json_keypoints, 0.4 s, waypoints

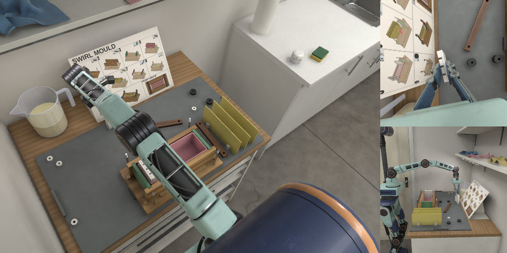R 743 -7 110, 8 -34 -94, -97 -23 0, 15. Base. Camera -1 222 1052, 42 -39 -82, -60 -80 8
{"arm": {"points": [732.5, 33.1, 222.3, 759.7, -3.0, 109.8, 725.6, -11.2, 109.7]}, "base": [0.0, 0.0, 0.000]}

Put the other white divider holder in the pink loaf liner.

{"arm": {"points": [720.3, 26.5, 278.7, 742.1, -10.5, 166.2, 722.9, -16.1, 166.1]}, "base": [-0.1, -0.1, 0.000]}
